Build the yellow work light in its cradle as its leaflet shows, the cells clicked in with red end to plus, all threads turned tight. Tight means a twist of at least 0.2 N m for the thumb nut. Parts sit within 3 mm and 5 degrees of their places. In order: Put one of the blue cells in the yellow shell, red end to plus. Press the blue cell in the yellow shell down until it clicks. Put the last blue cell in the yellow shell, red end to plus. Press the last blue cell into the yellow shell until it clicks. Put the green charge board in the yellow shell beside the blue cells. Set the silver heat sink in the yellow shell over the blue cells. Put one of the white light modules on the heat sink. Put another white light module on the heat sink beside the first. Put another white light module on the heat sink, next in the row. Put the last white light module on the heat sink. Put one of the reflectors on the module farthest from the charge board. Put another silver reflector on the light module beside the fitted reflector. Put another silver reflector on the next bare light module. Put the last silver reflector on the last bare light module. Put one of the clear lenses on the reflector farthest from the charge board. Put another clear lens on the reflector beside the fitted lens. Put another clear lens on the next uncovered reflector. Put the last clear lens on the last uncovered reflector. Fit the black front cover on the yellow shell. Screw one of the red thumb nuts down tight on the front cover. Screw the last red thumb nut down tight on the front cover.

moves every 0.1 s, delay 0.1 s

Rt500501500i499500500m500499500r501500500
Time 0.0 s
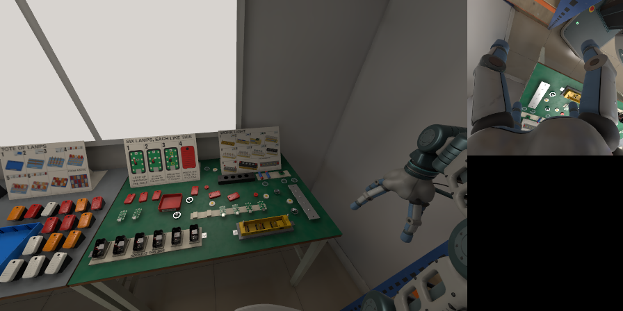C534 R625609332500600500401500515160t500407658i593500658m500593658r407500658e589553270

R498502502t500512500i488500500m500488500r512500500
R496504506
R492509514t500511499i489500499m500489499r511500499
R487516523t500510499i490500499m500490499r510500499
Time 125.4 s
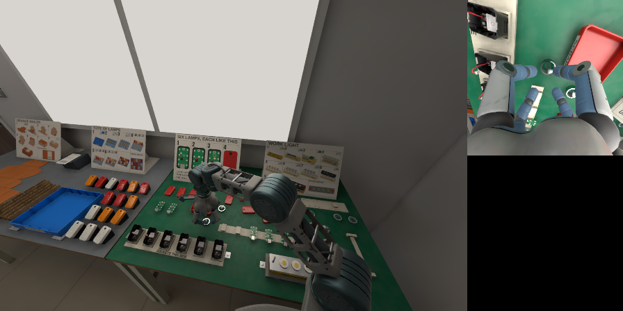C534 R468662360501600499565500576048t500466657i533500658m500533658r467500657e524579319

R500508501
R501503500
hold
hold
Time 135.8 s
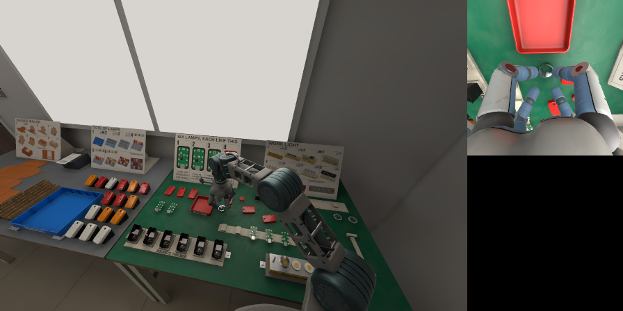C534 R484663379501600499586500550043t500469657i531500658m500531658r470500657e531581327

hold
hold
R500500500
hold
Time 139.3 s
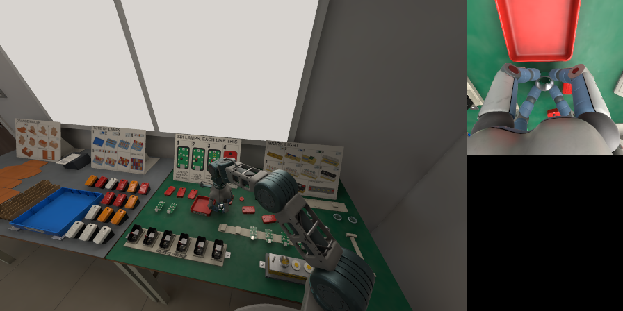C534 R483669379500600500586500550031t500474657i525500658m500524658r475500657e530583328

R520468481500499500500
R530476472
R537485466500499500500
R539492463499499500500e536481467
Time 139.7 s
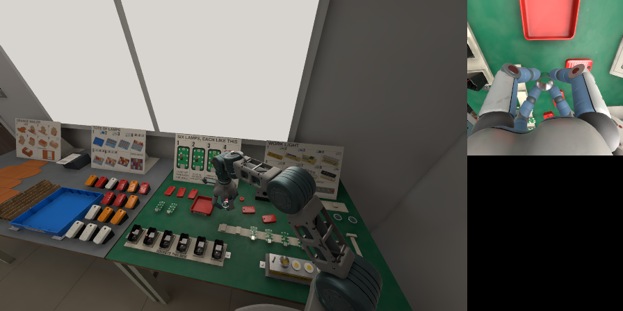C534 R491656372500600501586500551031t500474657i525500658m500524658r475500657e538573320

R540496463499498500500e534485466
R540496463
R540496463499499500500
R539496463
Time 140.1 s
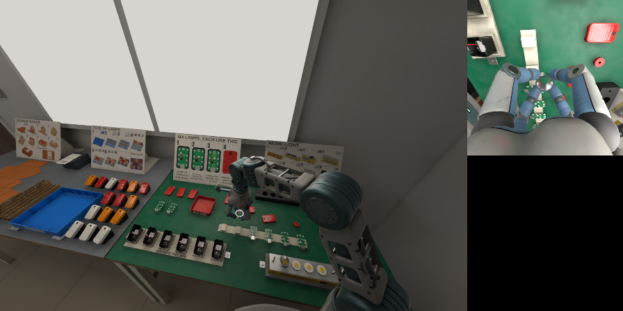C534 R508653357500600501585500553031t500474657i525500658m500524658r475500657e553565304

R540496463499499499500
R540496463499498499500
R539496463
R539496463499499500500
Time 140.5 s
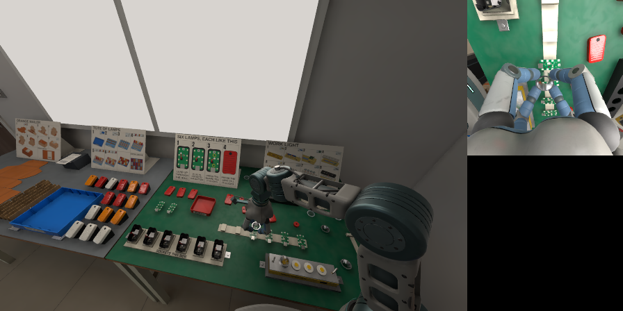C534 R525652341500600501584500554031t500474657i525500658m500524658r475500657e566558288

R540496463499499500500
R540496464499499500500
R539495464499499499500
R538497465499499499500
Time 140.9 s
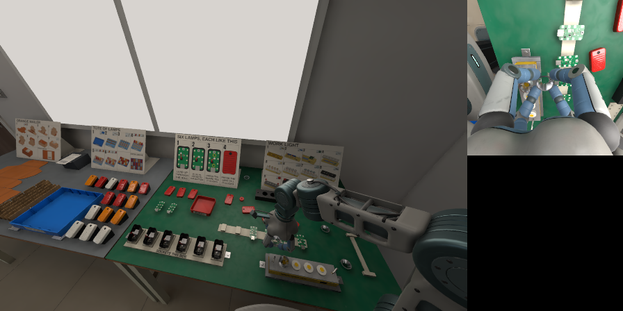C534 R542650325499600501583500556031t500474657i525500658m500524658r475500657e578554270

R533506470499499499500
R525516477499499500500
R514518487
R505515495
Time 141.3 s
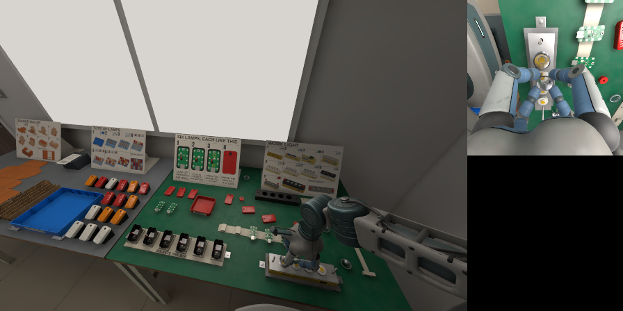C534 R556652313500600500582500557031t500474657i525500658m500524658r475500657e585553256

R501509500
hold
hold
hold
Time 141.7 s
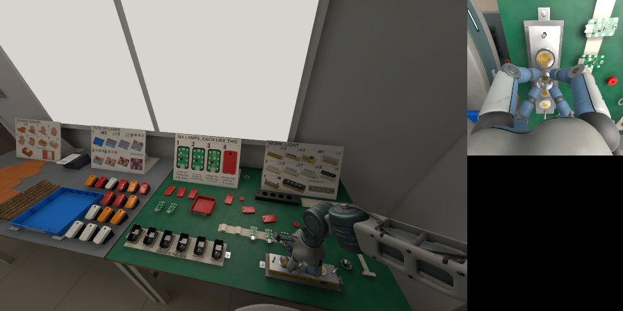C534 R557657311500600500582500557031t500474657i525500658m500524658r475500657e585553257

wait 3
R500503500
R500506500
R500507500
R500507500
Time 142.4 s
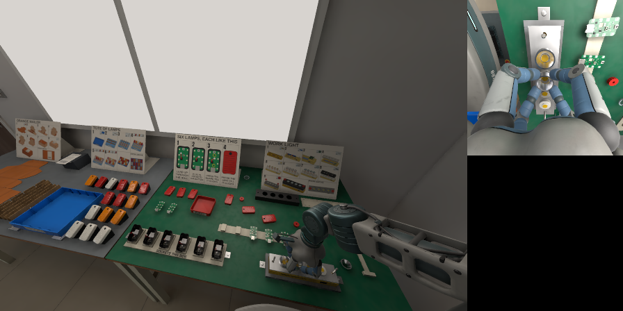C534 R557658311500600500582500557031t500474657i525500658m500524658r475500657e584553258

hold
hold
R500500500
hold
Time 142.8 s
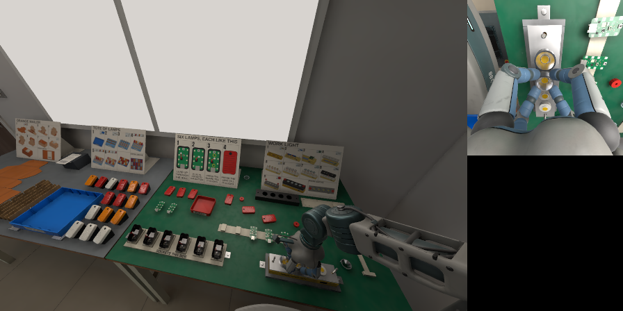C534 R557660311500600500582500557031t500474657i525500658m500524657r475500657e584553259

hold
Rt500502499i497500499m500497499r503500499
R500499500t500501500i499500500m500499500r499500500
Rt500498500i502500500m500502500r498500500
R500497500t500495500i504500500m500504500r496500500
R500492500t500489500i512500500m500512500r489500500
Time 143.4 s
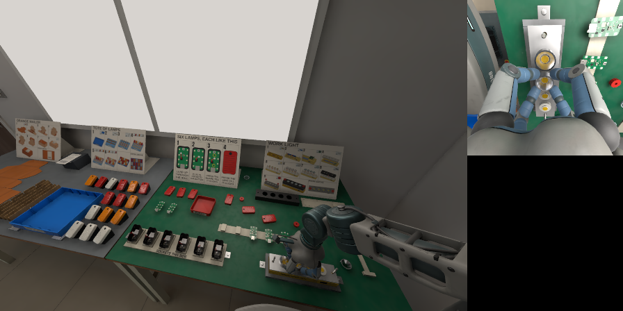C534 R557659311500600500582500557034t500473657i526500658m500526658r473500658e584553259

R502486502m500511500r490500500
R510482509r493500500
R521481517
R532491526i501500500
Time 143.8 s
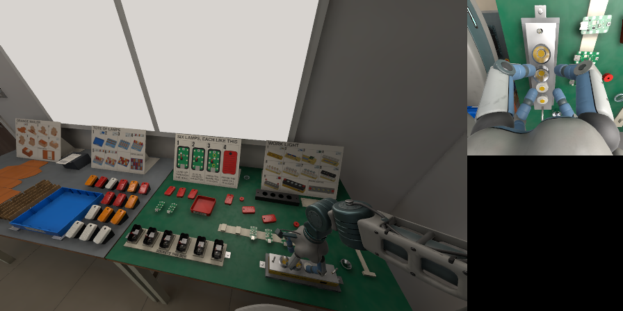C534 R560653314500600500582500557055t500463657i537500658m500537658r463500658e585553256

R540503532
R543509535
R543510536
R543510536
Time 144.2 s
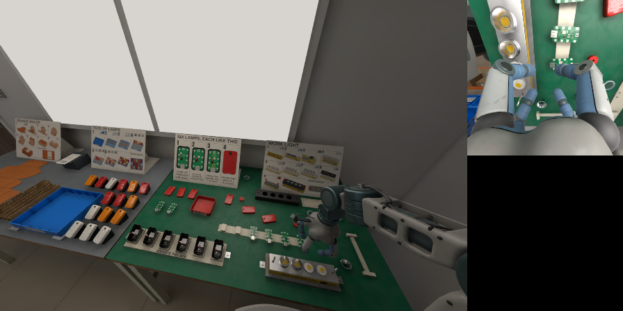C534 R577654327499600499582501557056t500463657i537500658m500537658r463500658e585553263

R544510536
R544509536e512513532
R542510535
R538514531
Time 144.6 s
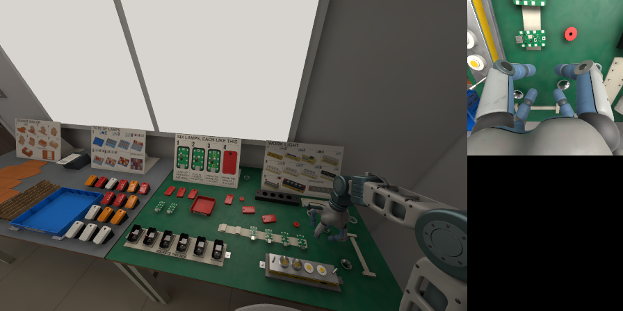C534 R595658343499600499582501557056t500463657i537500658m500537658r463500658e588557278

R531518527
R519518516
R507515506
R500509502
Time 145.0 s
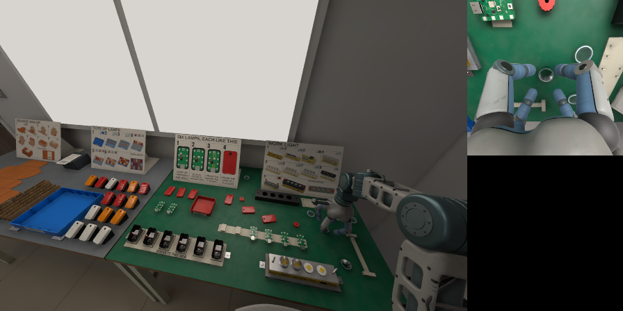C534 R606665351499600499582501557056t500463657i537500658m500538658r463500658e593563290

hold
hold
hold
hold
